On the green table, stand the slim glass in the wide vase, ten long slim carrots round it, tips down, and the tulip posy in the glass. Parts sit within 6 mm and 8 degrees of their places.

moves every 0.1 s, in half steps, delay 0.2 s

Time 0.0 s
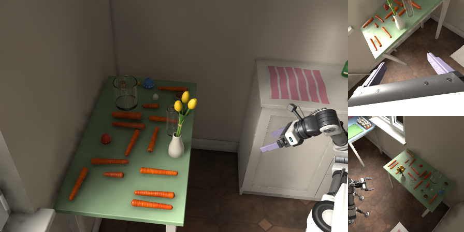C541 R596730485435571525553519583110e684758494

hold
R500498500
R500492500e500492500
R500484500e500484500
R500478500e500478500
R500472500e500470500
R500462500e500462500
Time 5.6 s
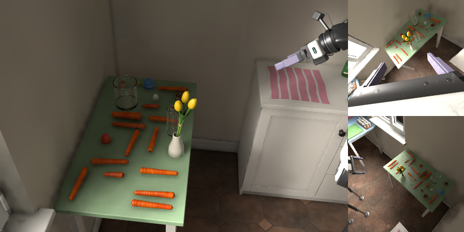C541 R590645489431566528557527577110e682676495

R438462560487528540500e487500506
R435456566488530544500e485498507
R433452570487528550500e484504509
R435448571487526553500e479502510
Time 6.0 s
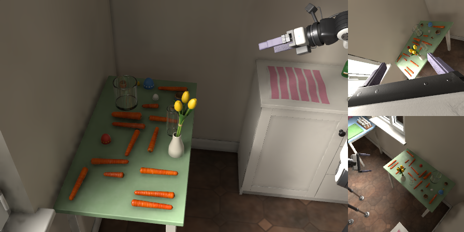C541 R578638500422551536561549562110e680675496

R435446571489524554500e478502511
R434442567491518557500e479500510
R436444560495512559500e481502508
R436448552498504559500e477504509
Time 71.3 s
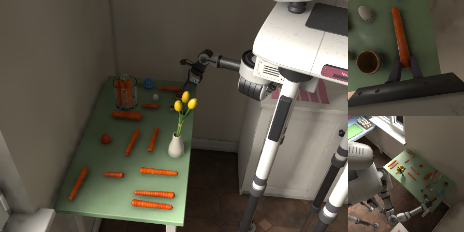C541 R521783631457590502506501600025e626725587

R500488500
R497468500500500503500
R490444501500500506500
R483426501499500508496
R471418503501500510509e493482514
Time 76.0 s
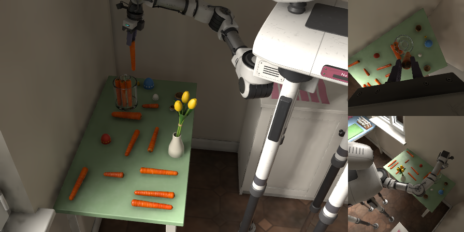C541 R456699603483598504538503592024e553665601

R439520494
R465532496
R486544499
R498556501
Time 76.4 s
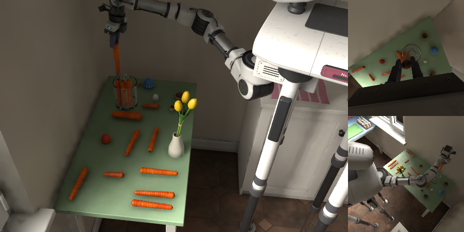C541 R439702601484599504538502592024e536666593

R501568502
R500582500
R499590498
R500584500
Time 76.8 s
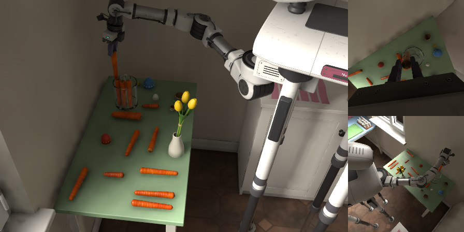C541 R437714601483599505538502592024e536671594

R501570502
R500550500
R500532500
R502520499
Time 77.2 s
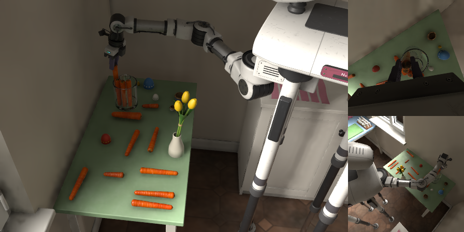C541 R437732600483599504538503592024e537680596

R500516500
R500514500
R500514500
R500514500
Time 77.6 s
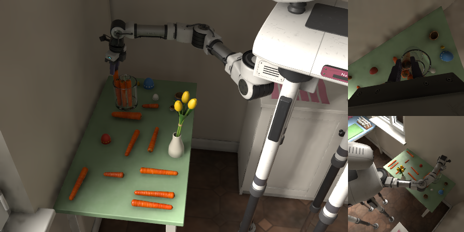C541 R437737600483598504538503592024e537683596

R500514500
R500514500
R500514500
R500514500
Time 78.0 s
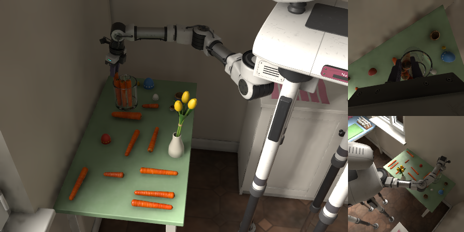C541 R437741600483598504538503592024e537684596

R500514500
R500514500
R500514500500500500510
R500508500500500500507
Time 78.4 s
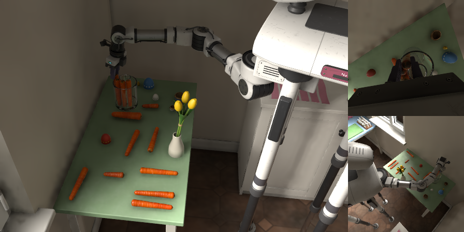C541 R437744600483598504538503592024e537686596

hold
hold
hold
hold
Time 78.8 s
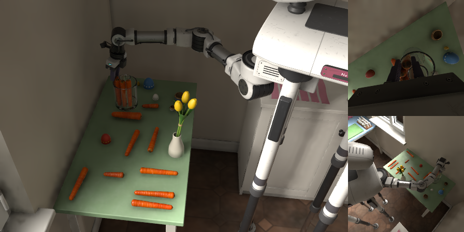C541 R437746600483598504538503592034e537687596

hold
hold
hold
R502482499
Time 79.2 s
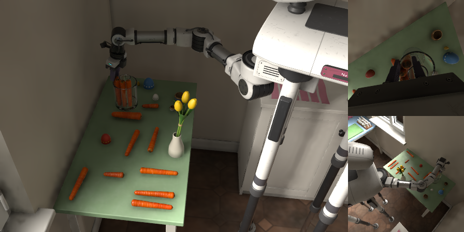C541 R437746600483598504538503592031e537687596

R503460495500502500500
R512446477502512499500
R524444454503524497505
R538456428505538496500e516474507
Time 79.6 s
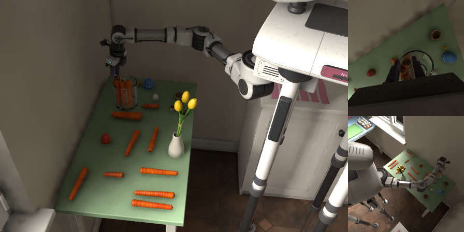C541 R438742600483598504539503592031e537685597

R548472412505548496500
R553486402506554495500
R555494401509558495500
R553502402512562498500
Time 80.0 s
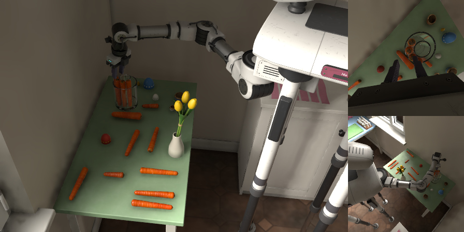C541 R445732586487599511561499579036e540679598

R552510403511564501500
R551528406513564502500
R548546412515562503500
R540570427515560505500e454506471
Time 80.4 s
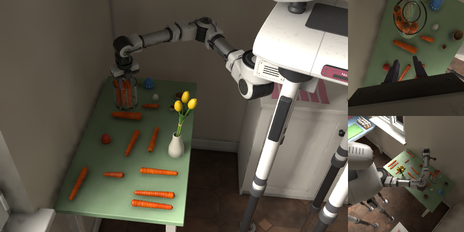C541 R457732565496597523589493544036e538674596

R530588443516556507500e450508466
R521600463515550508500e457524471
R513606481515542508500e464546476
R508602494510530505500
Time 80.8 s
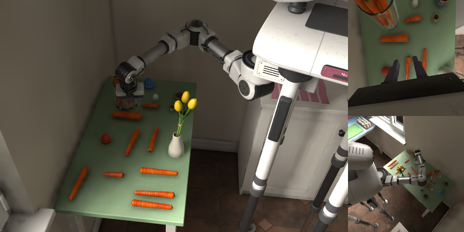C541 R466746549506594535600494501036e528675589

R503588497505518503500
R500564500
R499544498
R500522500
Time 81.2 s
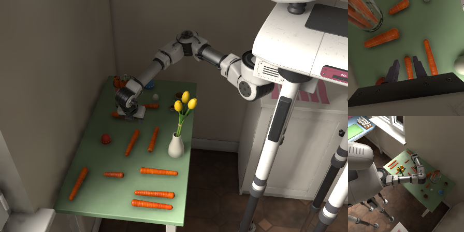C541 R468767547511591540597499477036e521686585

R500506500
hold
hold
R501514507
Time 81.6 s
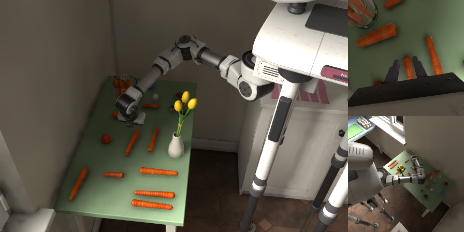C541 R468773546511591540597499476036e521689584

R503528513
R505538515
R502540512
R501536507
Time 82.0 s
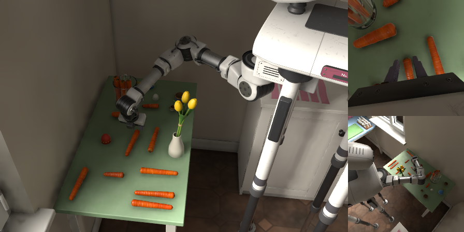C541 R469777548511591540597499476036e521690585

R501528504500500500497
R500516500500500500496
hold
hold
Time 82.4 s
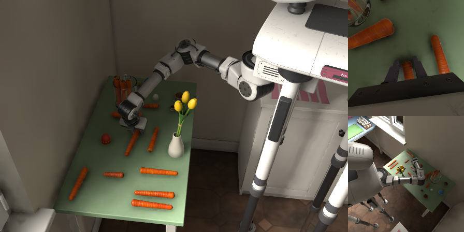C541 R469784549511591540597499476036e521694584

R501500502500500500497
hold
R500500500500500500497
hold
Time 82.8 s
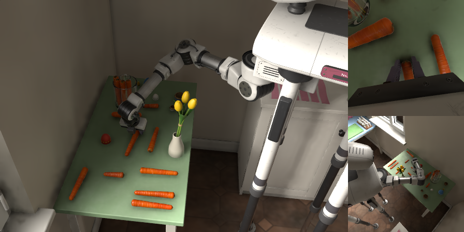C541 R469784549511591540597499476029e521695584

R500500500500500500497
hold
R500496500
R499478498498500501500
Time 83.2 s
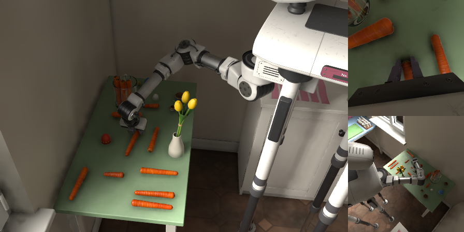C541 R469784549511591540597499476025e521695584

R498458494494500502500
R495436485485500505496
R495424475475500505509
R493420464465500509500
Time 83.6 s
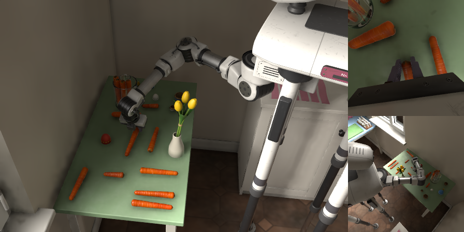C541 R469778548510592537597499476025e522692586

R488424452457500511500
R485432442448500513500
R484444435444500514500
R486460444451500510500
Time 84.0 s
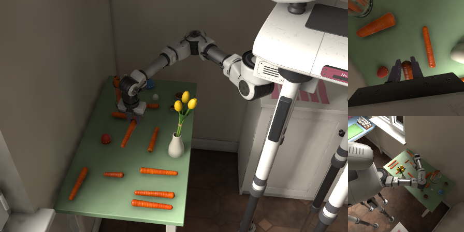C541 R467761540503599510597500477025e530688592

R489476459462500508500
R495490478478500505500
hold
R499500498
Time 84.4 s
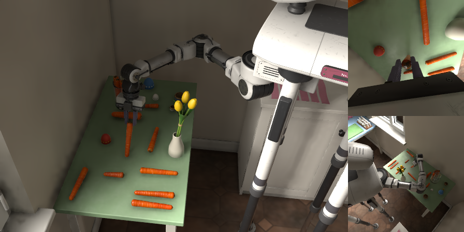C541 R464753529495597478597499476025e538695596

hold
R500500500500500500504
R500498500
R500494500
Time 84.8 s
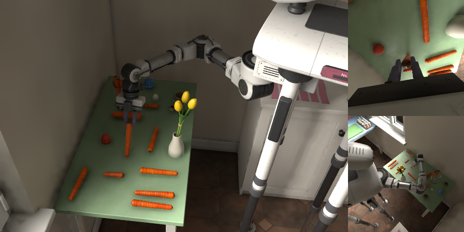C541 R464753529495597477597499477025e538696597

R500480500
R500462503
R497434508504494502500e493468498
R491412518510484505500
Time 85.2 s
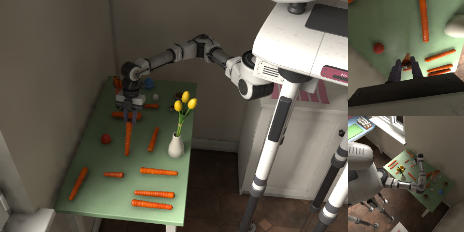C541 R464750529495597477597499477024e538695597

R482400534516470507500
R473396552523456509500
R465400567529448509500
R460408579531444508500
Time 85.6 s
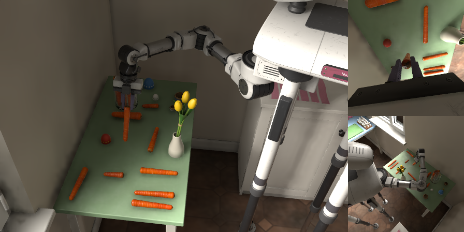C541 R461731535494599485600505493024e537685596

R456416587531444505500
R453424590531446502500
R455432586527456501500
R460440576520466502500
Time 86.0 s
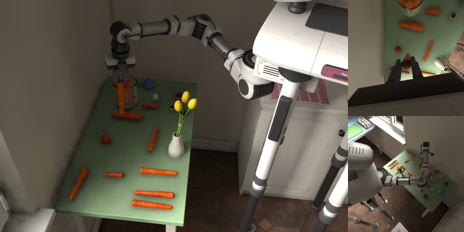C541 R452712552491600504593507535024e535670593

R468456558511480501500
R478470539506492500500
R488486520
hold
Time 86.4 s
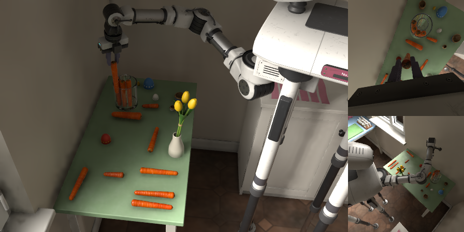C541 R444701567489598514584502555024e533662590

hold
hold
R499498517
R497498537
R495498559501500502500
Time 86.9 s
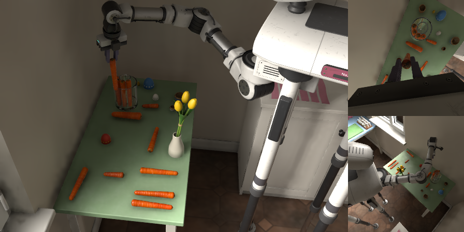C541 R443700569489598515583501555024e532661589

R494498573e511510509
R493498587504500502500
R493500593504500502500
R491502594504500502500
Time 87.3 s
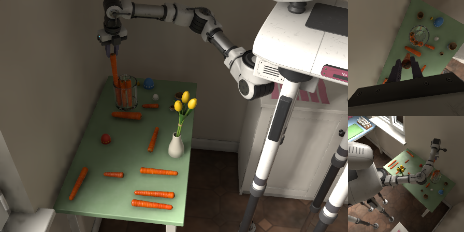C541 R442699580488598515583502555024e534662591

R491506589503500503500
R494512573
R495518556504500502500
R496530532
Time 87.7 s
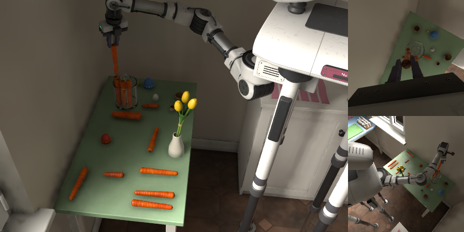C541 R440700600487598517583502555024e535663591

R498540513
R500554503
R502564499
R502578499
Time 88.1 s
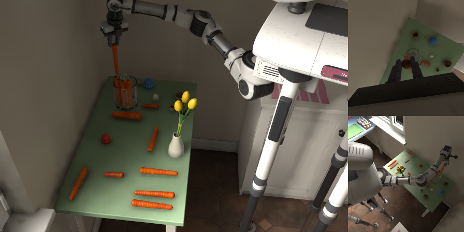C541 R439706608486597519583501555024e535666592

R500590500
R500592500
R500586500
R500570500
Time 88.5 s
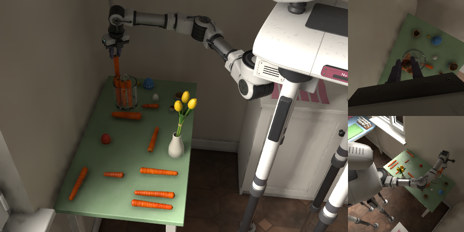C541 R439723607486597518583501555024e537674595

R500554500
R500536500
R502524499
R500516500
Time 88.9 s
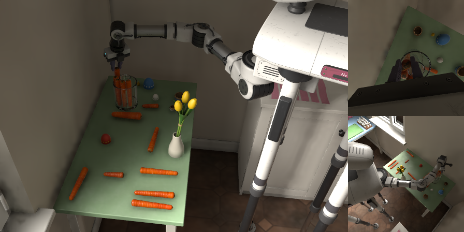C541 R439739607486597518583502555024e537682596

R500514500
R499514498
R499512498500500500510
R500506500500500500507
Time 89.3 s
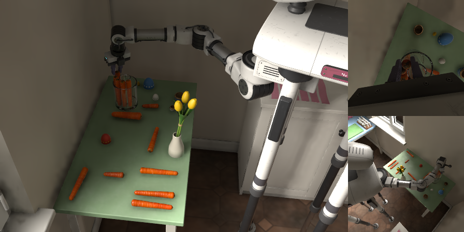C541 R439743607486597518583502555024e537684596

hold
hold
R500500500
hold
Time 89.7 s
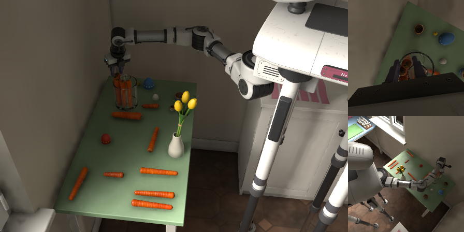C541 R439745607486597518583502555034e537685596

hold
hold
hold
R502480499
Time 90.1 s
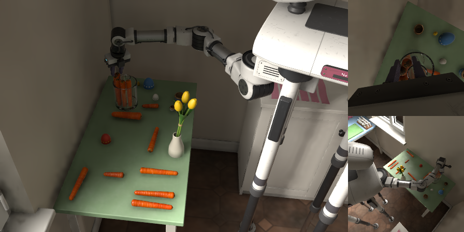C541 R439745607486597518583502555031e537685596

R506458495499498498500
R527444479497484497500
R553446460496468493505e552480524
R577460442495454491500
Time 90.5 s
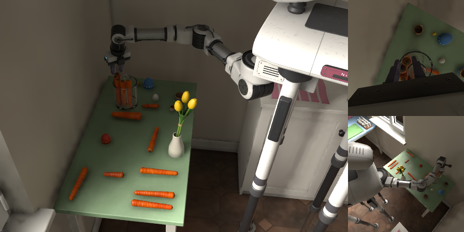C541 R439740607486597518583501556031e537683597

R589478429494442490500
R591492428494436490500
R587500429492432491500
R577504427492432494500
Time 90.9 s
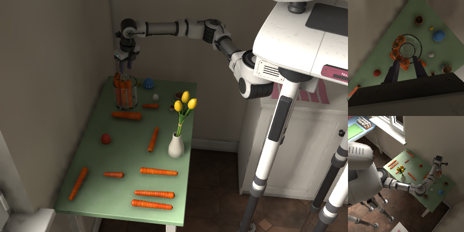C541 R454731595487598511561500579036e551679603

R570506425492432494500
R559510421492432497500
R549512419490430498500
R541514415492430499500
